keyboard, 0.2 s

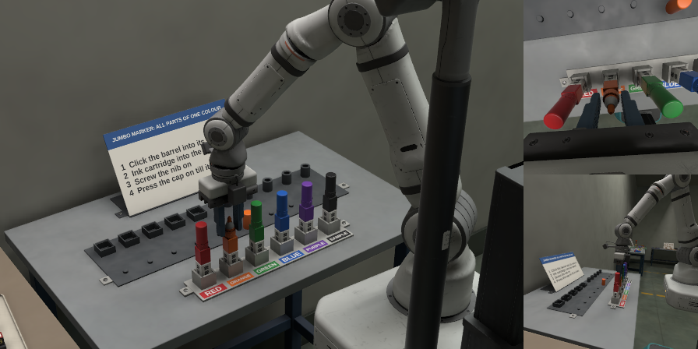R -74 921 1403, 0 100 0, 83 0 56, 30. Base. Camera 1036, 0 49 87, 100 1 0

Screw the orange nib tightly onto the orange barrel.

> q26
